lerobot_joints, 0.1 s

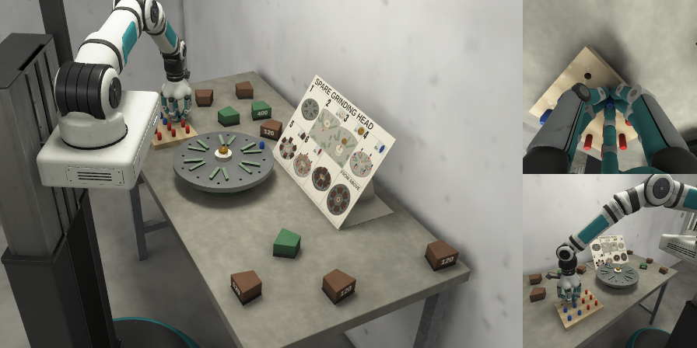R joints -85 75 58 0 47 153, 115 675 40, 0 0 -100, 38 -93 0, 13, tips 0 -15 147, 14 -4 147, 8 11 147, -8 11 148, -14 -5 147. Torso joints 822. Base. Camera 475 -1098 1082, -3 81 -58, 100 5 2
{"j1.pos": -85.3, "j2.pos": 75.3, "j3.pos": 57.7, "j4.pos": -0.1, "j5.pos": 46.7, "j6.pos": 153.1, "grip.pos": 8, "thumb_x.pos": 0.0, "thumb_y.pos": -14.8, "thumb_z.pos": 146.7, "index_x.pos": 13.7, "index_y.pos": -4.5, "index_z.pos": 147.4, "middle_x.pos": 8.0, "middle_y.pos": 11.4, "middle_z.pos": 147.4, "ring_x.pos": -8.4, "ring_y.pos": 11.5, "ring_z.pos": 147.6, "little_x.pos": -13.7, "little_y.pos": -4.7, "little_z.pos": 147.5, "t1.pos": 822.0, "forward.pos": 0.0, "left.pos": 0.0, "turn_left.pos": 0.0}

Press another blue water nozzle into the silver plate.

{"j1.pos": -85.3, "j2.pos": 75.3, "j3.pos": 57.7, "j4.pos": 0.0, "j5.pos": 46.7, "j6.pos": 153.1, "grip.pos": 0, "thumb_x.pos": 0.0, "thumb_y.pos": -0.8, "thumb_z.pos": 138.7, "index_x.pos": -6.3, "index_y.pos": 2.5, "index_z.pos": 134.5, "middle_x.pos": -2.0, "middle_y.pos": -3.6, "middle_z.pos": 135.4, "ring_x.pos": 4.6, "ring_y.pos": -5.5, "ring_z.pos": 134.6, "little_x.pos": 5.3, "little_y.pos": 2.3, "little_z.pos": 134.5, "t1.pos": 822.0, "forward.pos": 0.0, "left.pos": -0.1, "turn_left.pos": 0.0}
